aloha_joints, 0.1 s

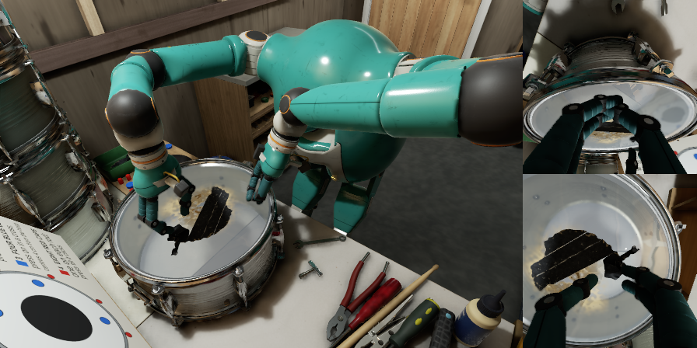R joints 116 41 -71 78 96 -95 58, 556 -42 948, 0 1 -100, 100 8 0, 33, tips 0 -25 146, 12 24 147, -12 24 147. L joints 130 59 -95 139 -108 60 156, 390 25 914, 34 -28 -90, 74 67 7, 0, tips 0 -5 139, 12 9 138, -12 2 143. Torso joints 402. Base. Camera 718 377 1378, -55 -54 -64, -65 75 -7
[2.261, 1.035, -1.659, 2.426, -1.885, 1.050, 2.731, 0.00, 0.000, -0.005, 0.139, 0.012, 0.009, 0.138, -0.012, 0.002, 0.143, 2.021, 0.720, -1.247, 1.365, 1.678, -1.665, 1.021, 0.26, 0.000, -0.025, 0.146, 0.012, 0.024, 0.147, -0.012, 0.024, 0.147, 0.402, 0.000, 0.000, 0.000]

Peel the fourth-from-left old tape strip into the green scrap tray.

[2.229, 1.025, -1.681, 2.421, -1.920, 1.041, 2.740, 0.00, 0.000, 0.005, 0.146, 0.012, -0.004, 0.146, -0.012, -0.004, 0.146, 2.006, 0.705, -1.255, 1.340, 1.661, -1.649, 1.030, 0.31, 0.000, -0.029, 0.146, 0.012, 0.027, 0.147, -0.012, 0.027, 0.147, 0.401, 0.000, 0.000, 0.000]
